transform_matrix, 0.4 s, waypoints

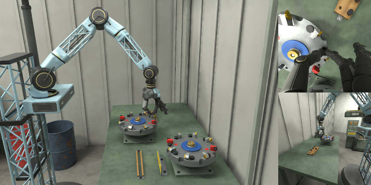R 716 56 989, 0 0 -100, 91 41 0, 0, tips 0 -12 176, 30 98 175, 0 10 179, -30 94 176. Base. Camera 631 -1371 1595, 0 95 -31, 100 -1 -3
matrix: -0.413 0.911 -0.002 0.716 0.911 0.413 -0.004 0.056 -0.003 -0.004 -1.000 0.989; gripper: 0.000; thumb: 0.000 -0.012 0.176; index: 0.030 0.098 0.175; middle: 0.000 0.010 0.179; ring: -0.030 0.094 0.176
base: 0.000 0.000 0.000

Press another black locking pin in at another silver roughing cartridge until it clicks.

matrix: -0.413 0.911 -0.001 0.716 0.910 0.413 -0.004 0.055 -0.003 -0.002 -1.000 0.989; gripper: 0.005; thumb: 0.000 -0.017 0.176; index: 0.030 0.123 0.159; middle: 0.000 0.015 0.179; ring: -0.030 0.119 0.162
